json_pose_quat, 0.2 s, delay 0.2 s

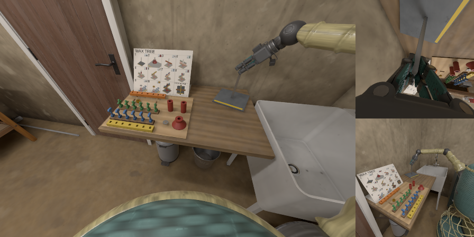R 802 -420 211, 41 50 -76, -79 62 -2, 12. Base. Camera 131 -23 479, 72 -3 -69, -6 -100 -1
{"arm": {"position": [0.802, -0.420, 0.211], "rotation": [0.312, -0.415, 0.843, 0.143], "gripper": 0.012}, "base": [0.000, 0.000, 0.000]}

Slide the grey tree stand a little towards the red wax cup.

{"arm": {"position": [0.804, -0.413, 0.188], "rotation": [0.306, -0.412, 0.845, 0.151], "gripper": 0.046}, "base": [0.000, 0.000, 0.001]}
